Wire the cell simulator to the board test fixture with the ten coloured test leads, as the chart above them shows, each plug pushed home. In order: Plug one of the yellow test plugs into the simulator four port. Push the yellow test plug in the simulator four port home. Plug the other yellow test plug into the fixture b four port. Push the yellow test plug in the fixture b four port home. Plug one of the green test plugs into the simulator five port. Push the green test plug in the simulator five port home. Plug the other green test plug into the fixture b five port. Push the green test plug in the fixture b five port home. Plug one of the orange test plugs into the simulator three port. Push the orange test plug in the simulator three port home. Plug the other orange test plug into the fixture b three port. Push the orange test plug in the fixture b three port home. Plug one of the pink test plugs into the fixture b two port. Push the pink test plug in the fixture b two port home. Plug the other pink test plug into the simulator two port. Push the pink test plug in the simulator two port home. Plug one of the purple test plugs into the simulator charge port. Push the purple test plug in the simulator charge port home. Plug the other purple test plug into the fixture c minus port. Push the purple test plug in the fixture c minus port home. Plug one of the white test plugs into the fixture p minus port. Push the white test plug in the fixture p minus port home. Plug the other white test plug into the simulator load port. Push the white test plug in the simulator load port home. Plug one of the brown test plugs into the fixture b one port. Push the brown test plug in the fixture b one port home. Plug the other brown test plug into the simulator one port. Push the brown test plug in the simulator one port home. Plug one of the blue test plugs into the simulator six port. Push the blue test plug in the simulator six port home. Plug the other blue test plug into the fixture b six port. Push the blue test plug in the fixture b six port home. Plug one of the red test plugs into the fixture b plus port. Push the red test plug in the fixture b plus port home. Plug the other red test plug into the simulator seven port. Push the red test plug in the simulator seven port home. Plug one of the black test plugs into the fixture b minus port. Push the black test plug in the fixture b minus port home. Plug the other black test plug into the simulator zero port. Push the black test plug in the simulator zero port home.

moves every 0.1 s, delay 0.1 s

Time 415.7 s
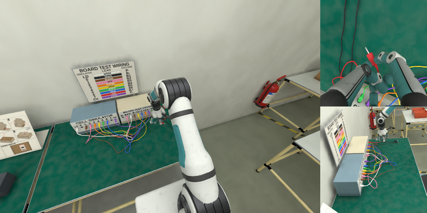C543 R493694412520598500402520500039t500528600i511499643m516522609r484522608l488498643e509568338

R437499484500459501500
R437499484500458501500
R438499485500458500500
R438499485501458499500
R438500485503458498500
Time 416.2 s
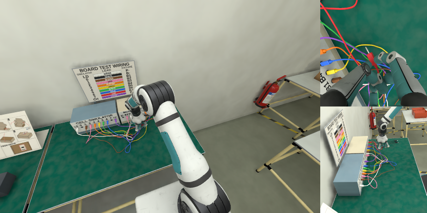C543 R458694404515598515432521430039t500528600i511499643m516522609r484522608l488498643e494568330

R438499486504458498500
R439499486504459499500
R440499486504459500500
R442500487504459500500
R446500493505463501500
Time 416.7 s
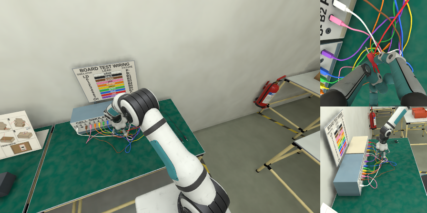C543 R424695397500596529502529404039t500528600i511499643m516522609r484522608l488498643e482572323

R454501500505470502500
R466504510504479502500
R477506518503487502500
R486506521502494502500
R492505520
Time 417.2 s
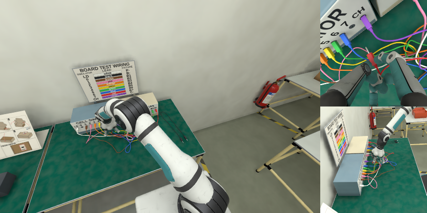C543 R406697401488594532534535413039t500528600i511499643m516522609r484522608l488498643e477579324

R497503513501500501500
R500501506
R501499502
hold
hold
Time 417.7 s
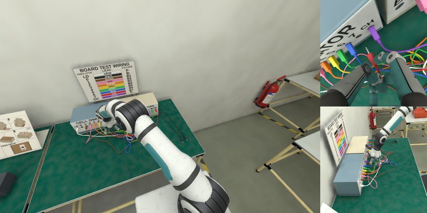C543 R404699407487593533534536413039t500528600i511499643m516522609r484522608l488498643e476585327

hold
hold
R502498500
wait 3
R502499500501499501500
R501499502502497501500
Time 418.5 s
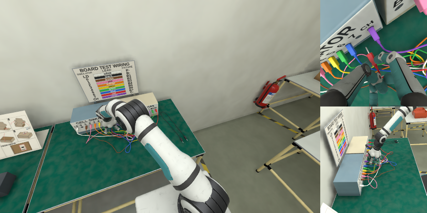C543 R404698407487593533534536413039t500528600i511499643m516522609r484522608l488498643e476585327

R499499507502497501500
R498499511502497500500
R497499513501498500500
R497499512
R498499509
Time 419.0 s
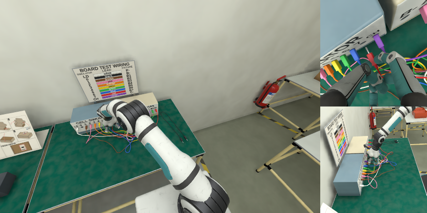C543 R403699412485592535538538416039t500528600i511499643m516522609r484522608l488498643e476589330

R499498505501500501500
R500499503504500502500
R500499502506500502500
R500498502507500503500
R500498503506500503500
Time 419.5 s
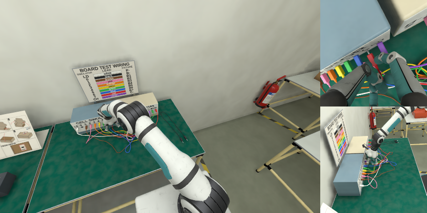C543 R402699415483590540537544418039t500528600i511500643m516522609r484522608l488499643e476588329

R499498504504500502500
R499498504
R499498504
R500498503
R501498502
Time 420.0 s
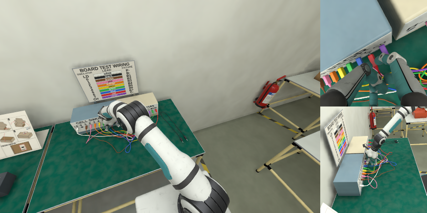C543 R401699416481588544536548420039t500528600i511502642m516522609r484522608l488501643e475588329

R501500502
R501499500
R502498499
hold
R501498499
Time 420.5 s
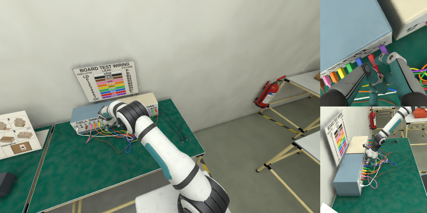C543 R401699416481587545536549420039t500528600i511501643m516522609r484522608l488500643e476588329

hold
hold
Ri506498500l494498500
hold
Ri506498500l494498500
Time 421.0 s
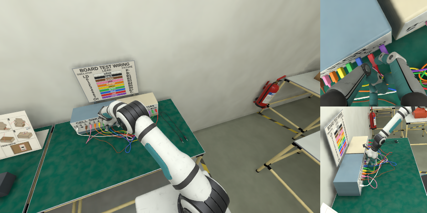C543 R401699416481587545536549420039t500528600i513500642m516522609r484522608l486499643e476588329

Ri506497500l494498500
Ri507496501l496497501
Ri508495502l494496502
Ri509494504l494495503
Ri509496504l494496503
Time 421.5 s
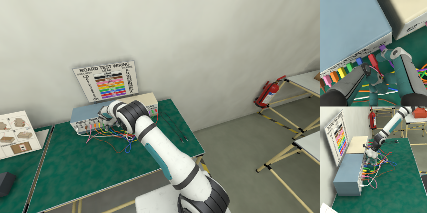C543 R401698416481587545536549420039t500528600i520495642m516522609r484522608l480495643e476588329

Ri505500503l494498503
Ri503504502l494500504
Ri500508501l494501503
Ri499511500l494503503
Ri499511500l495503502
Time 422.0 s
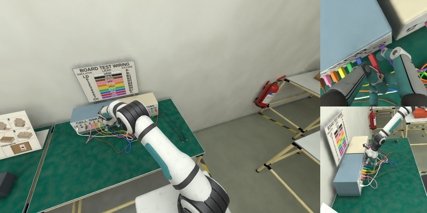C543 R401698416481587545536549421039t500528600i518498643m516522609r484522608l480496644e475588329

R502501497500501500500
R502502495500502500500i504501501l496502501
R502503492501504500500i507495502l497501500
R503504489501505500500i505490501l497500499
R503503490500504500500i504488500
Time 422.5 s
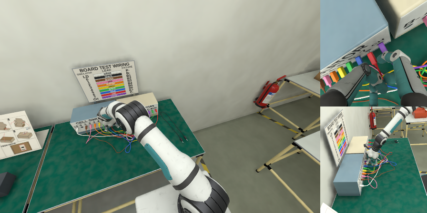C543 R401699414482587547532550420039t500528600i518500643m516522609r484522608l481497643e475587328

R502501494500503500500i503489500l497499500
Ri500499501l501498501
Ri499505501l504498502
Ri498509501l507499500
Ri498506500l504500501
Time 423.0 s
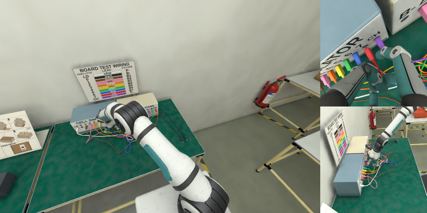C543 R402700412484587547530550418039t500528600i520495644m516522609r484522608l481495644e474586327

Ri494501500l506501500
Ri490500497l509503496
Ri490500496l511503495
Ri490502495l511503494
Ri490502495l510503495
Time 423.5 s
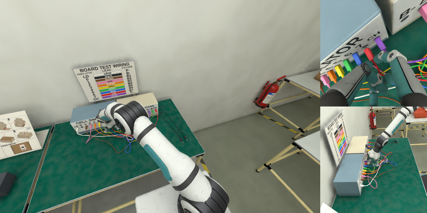C543 R402700412484587547530550418039t500528600i512497642m516522609r484522608l491497641e474586327

Ri490501495l510503494
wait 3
Rl511501493
hold
hold
R501499502
R500498505
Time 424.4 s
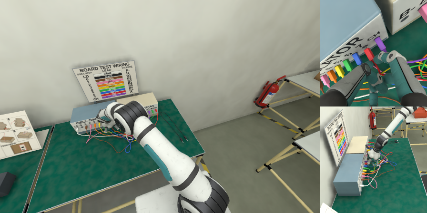C543 R402700412484587547530550418039t500528600i511498642m516522609r484522608l491498642e474587327

R498498508
R497497510
R497497510501500501500
R497497510i490494496l510495495
R498497510i491492497l510493496
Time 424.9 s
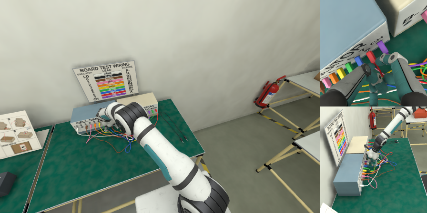C543 R401699416484587547530550418039t500528600i512505641m516522609r484522608l491505640e474590329

R498496509
R499496507
Ri490494496l511494495
R499496507
R499498508
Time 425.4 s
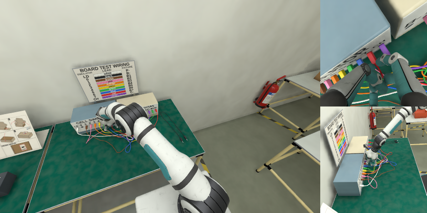C543 R400699417485587547530549418039t500528600i512505641m516522609r484522608l491506640e474590329

R499499507
R500501506
R501501502
R502500498
R503499495
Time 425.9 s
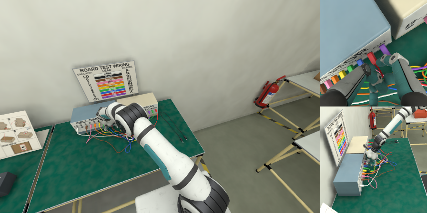C543 R400699417484587547529550418039t500528600i512506641m516522609r484522608l491506640e474590329

R504499494
hold
R502498498
hold
hold
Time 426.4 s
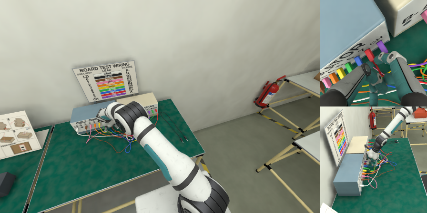C543 R401699414484586548529550419039t500528600i511499642m516522609r484522608l491499642e474588327

hold
Ri490500494
hold
R501497499
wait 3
Ri506498500l494498500
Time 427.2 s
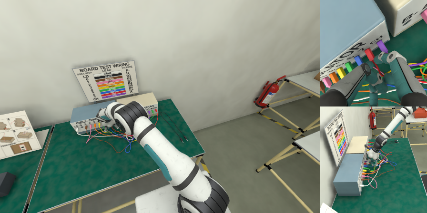C543 R401699414484587547529550419039t500528600i511499642m516522609r484522608l491499642e474587327

Ri506497500
Rl494497500
Ri506497500l494497501
Ri504498502l494497503
Ri500499503l497498503
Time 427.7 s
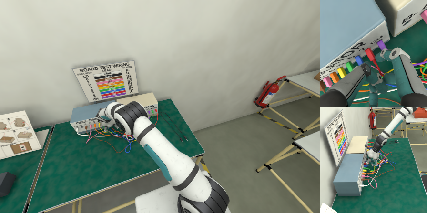C543 R401699414484586548529550419039t500528600i518496642m516522609r484522608l485496642e474587327

Ri497500501l500499502
Ri495500501l503500501
Ri499500502l504500501
Rl503501501
Ri502500501l498500502
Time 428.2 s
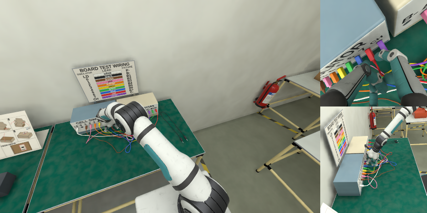C543 R401699414484586548529550419039t500528600i517495646m516522609r484522608l487495645e474587327

Rl496500501
Rl495499501
R502497497i502500500l492499502
R503495495i503499500l490498503
R505489490i502499500l489499503
R508484486500501500500i500500501
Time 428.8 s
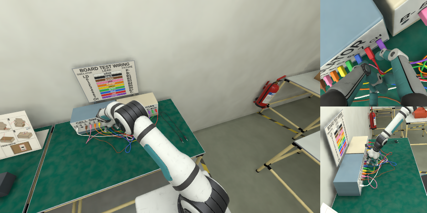C543 R402697412484586548529550419039t500528600i519494646m516522609r484522608l477494647e475584326

R515482488499505500500l501500500
R524486494497510501500i498500500l506501499
R540493508495519502500l508501499
R554500519494527503500i499500500
R566505525493534503500l503500499
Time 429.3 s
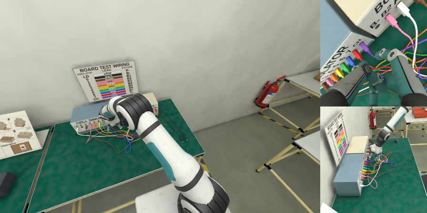C543 R416692412492589546510546412039t500528600i518494646m516522609r484522608l480494647e480576325

R573506525493539503500
R576505521494541502500
R576505516495541502500
R575504511495541501500
R574503506495541501500
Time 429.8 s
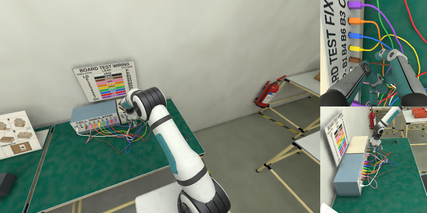C543 R460696423518594529438534429039t500528600i517494647m516522609r484522608l482494646e493576336

R572502502496541500500
R571502499497541499500
R568501495497541499500
R566500491497540498500
R564499487497540497500
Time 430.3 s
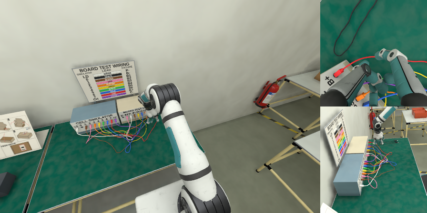C543 R498697421532595503406532491039t500528600i517494647m516522609r484522608l482494646e507576343

R562498485496540496500
R560497482496539495500
R557496480496539494500
R553495478496539494500
R549496476496537493500
